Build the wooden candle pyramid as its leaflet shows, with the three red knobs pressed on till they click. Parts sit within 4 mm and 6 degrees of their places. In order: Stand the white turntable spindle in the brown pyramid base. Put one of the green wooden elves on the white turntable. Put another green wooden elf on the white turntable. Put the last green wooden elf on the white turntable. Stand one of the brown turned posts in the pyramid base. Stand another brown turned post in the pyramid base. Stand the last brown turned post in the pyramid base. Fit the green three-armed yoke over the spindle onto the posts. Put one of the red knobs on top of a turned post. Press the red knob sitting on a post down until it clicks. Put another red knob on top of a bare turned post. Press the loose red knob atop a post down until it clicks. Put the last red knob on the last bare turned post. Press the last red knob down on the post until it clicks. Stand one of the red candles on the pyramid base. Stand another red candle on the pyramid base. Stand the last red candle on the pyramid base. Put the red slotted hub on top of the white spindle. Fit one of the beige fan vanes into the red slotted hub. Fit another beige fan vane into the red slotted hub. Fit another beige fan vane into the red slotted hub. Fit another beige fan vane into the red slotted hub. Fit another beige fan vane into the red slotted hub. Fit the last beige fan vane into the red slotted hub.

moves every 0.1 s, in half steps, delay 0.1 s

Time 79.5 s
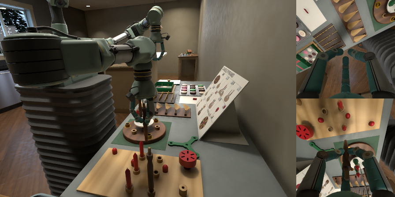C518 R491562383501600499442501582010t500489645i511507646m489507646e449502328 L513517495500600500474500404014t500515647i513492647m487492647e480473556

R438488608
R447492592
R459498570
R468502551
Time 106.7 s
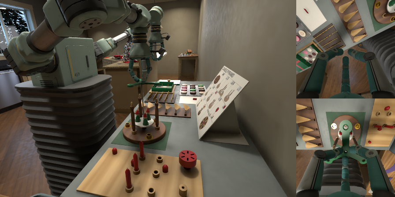C518 R492534415500600500429500429020t500485645i517508645m483509645e461475351 L513518495500600500474500404014t500515647i513492647m487492647e480473556

R494556502
R496560500
R494558500
R496550498
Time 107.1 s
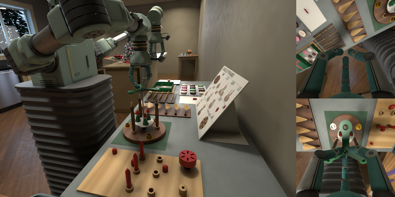C518 R491542415500600500429500429020t500485645i517508645m483509645e464482351 L513518495500600500474500404014t500515647i513492647m487492647e480473556

R496534498
hold
hold
hold
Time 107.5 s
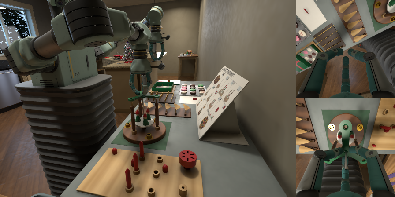C518 R491548415500600500429500429020t500485645i517508645m483509645e464485350 L513518495500600500474500404014t500515647i513492647m487492647e480473556

hold
hold
hold
hold
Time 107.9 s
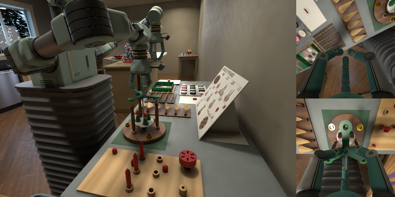C518 R491548415500600500429500429020t500485645i517508645m483509645e464485350 L513518495500600500474500403014t500515647i513492647m487492647e480473556

R498502498
R498506498500502500500
R498510498
R498510498
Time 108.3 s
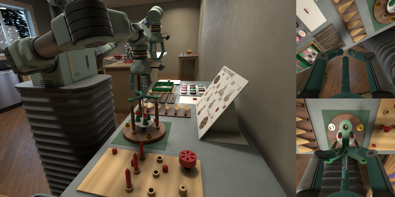C518 R491549415500600500429500430020t500485645i517508645m483509645e464485350 L513518495500600500474500403014t500515647i513492647m487492647e480473556

R498510498
R496510498
R496512498
R496512498
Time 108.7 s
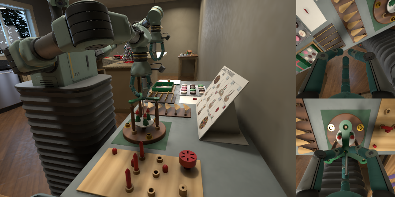C518 R491551415500600500429500430020t500485645i517508645m483509645e465487350 L513518495500600500474500403014t500515647i513492647m487492647e480473556

R498512498
R498512498
R498512500
R496512500
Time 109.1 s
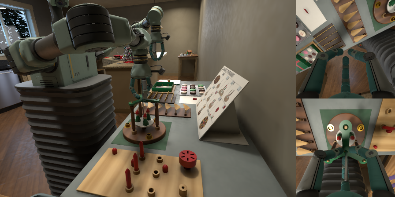C518 R491553415500600500429500430020t500485645i517508645m483509645e465488350 L513518495500600500474500404014t500515647i513492647m487492647e480473556

R496508500
hold
R498498498
hold
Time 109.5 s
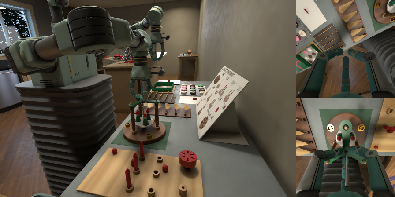C518 R491554415500600500429500430020t500485645i517509645m483509645e465489350 L513518495500600500474500404014t500515647i513492647m487492647e480473556

hold
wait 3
R496496498
Rt500503498i490496495m509496495
Rt500496500i498500499m501500499
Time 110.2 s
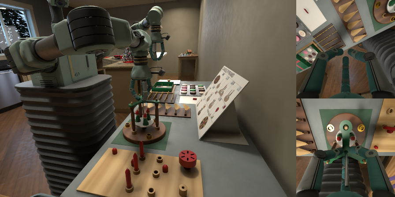C518 R491554415500600500429500430020t500485645i517509645m483509645e465489350 L513518495500600500474500404014t500515647i513492647m487492647e480473556

R498492498t500490502i504504501m495504501
R498476498t500489502i506505501m494505501
R496454498i506504502m494504502
R496424498
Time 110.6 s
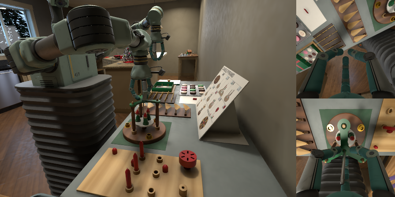C518 R492553415500600500429500430033t500475646i521512646m479512646e465487350 L513518495500600500474500404014t500515647i513492647m487492647e480473556

R496400498
R498380492t500501500
R495382482500502500500t500501500
R492432454500512500500
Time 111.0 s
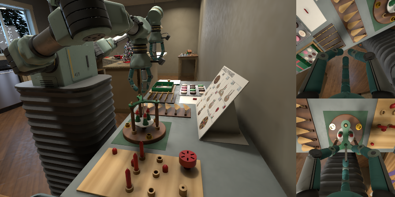C518 R492538415500600500429500430037t500474646i523513647m477513647e461476351 L513518495500600500474500404014t500515647i513492647m487492647e480473556

R487498426500520500500
R475558411500528500500
R460590407502530500500
R447600416500532500500
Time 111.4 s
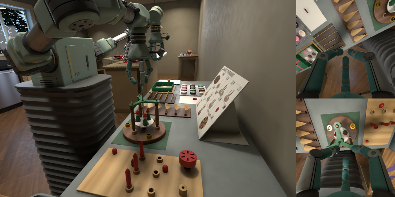C518 R490537404500600500422500438036t500474646i523513647m477513647e455479341 L513518495500600500474499403014t500515647i513492647m487492647e480473556

R437604422500532500500
R429604429500532500500
R427604431500532500500
R425604431500532500500
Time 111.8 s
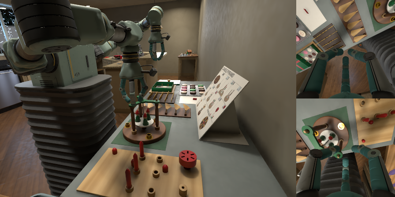C518 R481553392500600500412500452036t500474646i523513647m477513647e447491328 L513518495500600500474500403014t500515647i513492647m487492647e480473556

R427602433500532500500
R429602435500530500500
R432598439500528500500
R442586448
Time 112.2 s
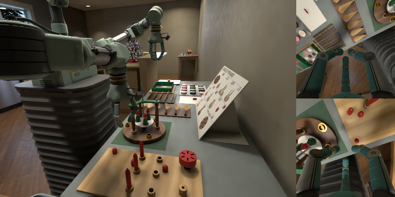C518 R470569382500600500405500468036t500474646i523513647m477513647e437502319 L513517495500600500474500403014t500515647i513492647m487492647e480473556

R452572460
R471552475
R484538489
hold
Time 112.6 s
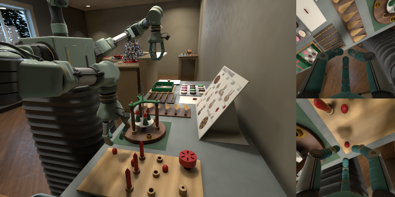C518 R463581375500600500404500473036t500474646i523513647m477513647e430509315 L513517495500600500474500403014t500515647i513492647m487492647e480473556

R498510500
R498502500
hold
hold
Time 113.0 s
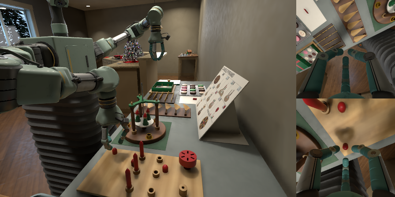C518 R463583375500600500404500473036t500474646i523513647m477513647e430509315 L513518495500600500474500404014t500515647i513492647m487492647e480473556

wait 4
R500498502
hold
hold
hold
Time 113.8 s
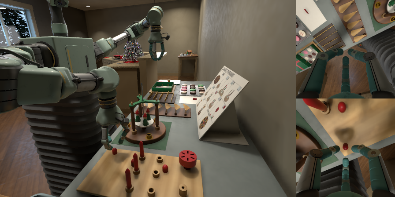C518 R463583375500600500404500473036t500474646i523513647m477513647e430509315 L513518495500600500474500403014t500515647i513492647m487492647e480473556

hold
R498516500500502498500t500501500i498499499m502499499
R498532502t500505498i493496497m507496497
R498546502t500501499i498499499m502499499
R500546502t500505499i493496498m507496498
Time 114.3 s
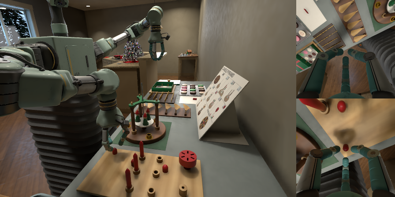C518 R463587375501600500403501474028t500477645i519511645m481511645e430512315 L513517495500600500474500403014t500515647i513492647m487492647e480473556

R498532500t500508497i490494495m510494495
Rt500511496i486492494m513492494
R498504500t500497501i503502502m497502502
Rt500499501i500500501m500501501
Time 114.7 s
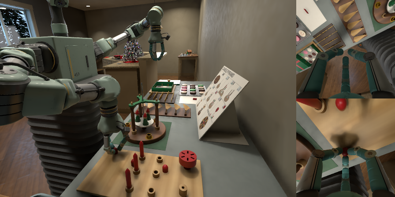C518 R463591375501600500403501474015t500483644i512507643m487507643e430515315 L513518495500600500474500403014t500515647i513492647m487492647e480473556

Ri501501501m499501501
Rt500503499i497498499m503498499
Rt500497502i505503503m495503503
Ri506503503
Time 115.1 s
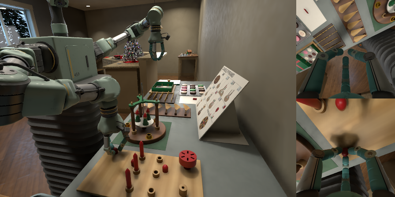C518 R463591375501600500403501474018t500481645i514508644m486508644e430515315 L513518495500600500474500403014t500515647i513492647m487492647e480473556

Rt500496503m494503503
Rt500498501m497501501
Rt500505500i496498500m504498500
Rt500507499
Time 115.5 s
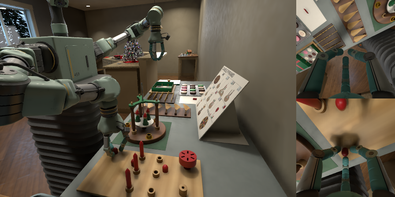C518 R463591375501600500403501474027t500478647i518511647m481511647e430515315 L513518495500600500474500404014t500515647i513492647m487492647e480473556

R500498500i495497500
Rt500505500i495497500m505497500
Rt500504500i495497500m504497500
Rt500501500i498499499m502499499
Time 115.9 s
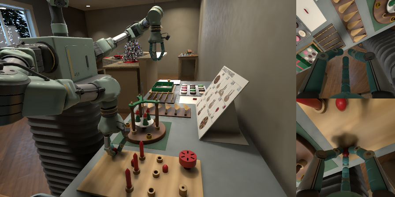C518 R463591375501600500403501474016t500485647i514508648m486508647e431515315 L513517495500600500474500404014t500515647i513492647m487492647e480473556

Rt500505497i492495495m507496495
Rt500510494i486492491m514492491
R500494502t500513493i483490490m516491490
R506478504i484491491
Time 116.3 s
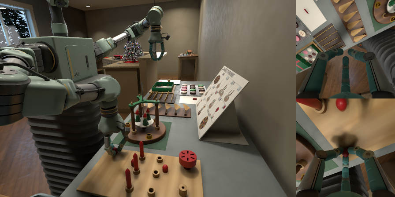C518 R463591375501600500403501474014t500486646i513507646m487508646e431515315 L513518495500600500474500403014t500515647i513492647m487492647e480473556

R520460505
R546440510500506500500m515492492
R573428513500510500500
R595418520500516500500
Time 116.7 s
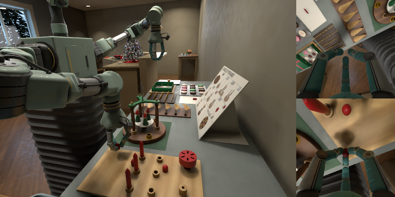C518 R469584376501600500403501476014t500486646i513507646m487508646e434511317 L513517495500600500474500403014t500515647i513492647m487492647e480473556

R607414524500518500500
R609410534500520500500
R604408542500522500500
R594406556500522500500
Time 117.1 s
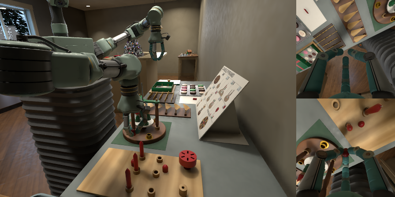C518 R486571381500600500401500486014t500486646i513507646m487508646e445503324 L513518495500600500474500404014t500515647i513492647m487492647e480473556

R585406571500522500500
R573408585500522500500
R562410594500522500500
R550418596500520500500
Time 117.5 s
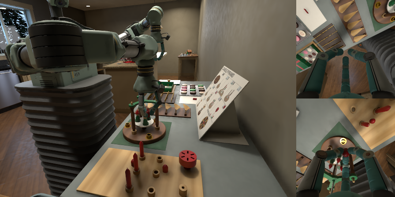C518 R499557393500600500400500498014t500486646i513507646m487508646e457495337 L513518495500600500474500404014t500515647i513492647m487492647e480473556

R540428591500518498500
R531442577500514498500
R522454563500510498500
R518468547
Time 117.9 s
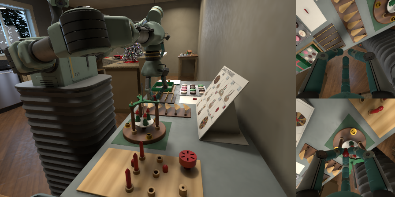C518 R505547406501600500400501507014t500486646i513507646m487508646e464489348 L513518495500600500474500404014t500515647i513492647m487492647e480473556

R511482534
R507496520502502500500
R502506510
R498510502
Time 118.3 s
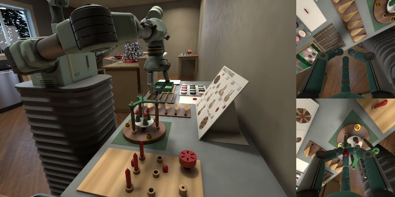C518 R507546411500600500400500508014t500486646i513507646m487508646e466488353 L513518495500600500474500404014t500515647i513492647m487492647e480473556

R496510500500500500500
hold
hold
hold
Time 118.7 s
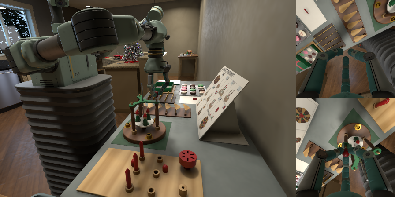C518 R507547411500600500400500508014t500486646i513507646m487508646e467489353 L513518495500600500474500404014t500515647i513492647m487492647e480473556

hold
R498498498
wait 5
R496498498
R494498496
hold
hold
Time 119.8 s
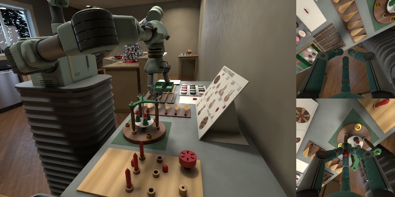C518 R507547411500600500400500508014t500486646i513507646m487508646e466489352 L513518495500600500474500403014t500515647i513492647m487492647e480473556

hold
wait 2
R498502498i485490491m514491493
R500506498
R500510498
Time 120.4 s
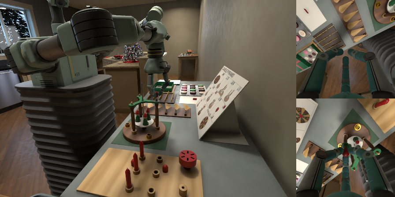C518 R507548411500600500400500508014t500486646i513507646m487507646e466489352 L513518495500600500474500404014t500515647i513492647m487492647e480473556

R500510498
R498510498
R498510500
R496510500
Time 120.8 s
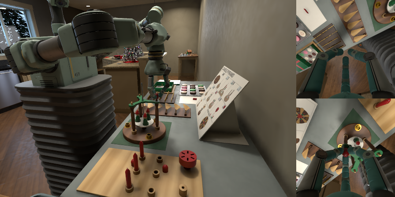C518 R507550411500600500400500508014t500486646i513507646m487507646e467491352 L513518495500600500474500403014t500515647i513492647m487492647e480473556

R498512500
R498512498
R498510498
hold
